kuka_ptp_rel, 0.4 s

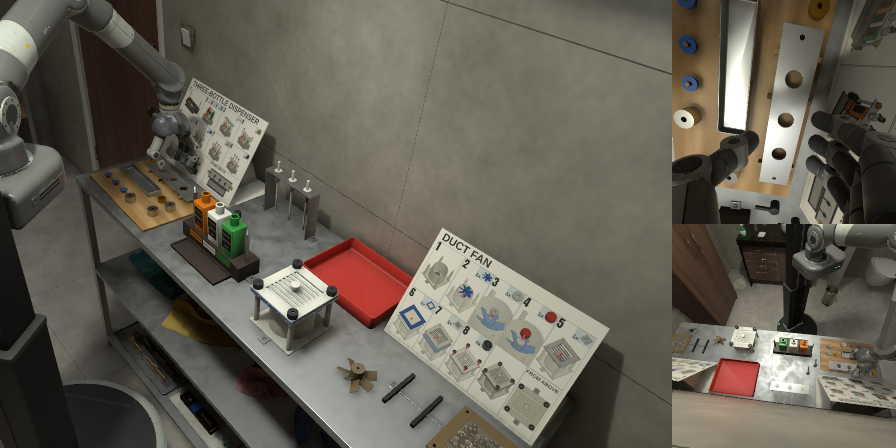R joints -8 65 -28 81 25 52 -15, 678 -118 93, -1 0 -100, 84 -54 -1, 58, tips 0 -42 175, 30 40 178, 0 40 178, -30 40 178. Torso joints 937. Base. Camera -779 -708 978, 82 2 -57, 11 -99 13

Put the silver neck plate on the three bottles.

PTP_REL {A1 -1.26, A2 4.10, A3 -0.99, A4 -4.48, A5 1.72, A6 1.18, A7 7.61}
GRIP(64.6)
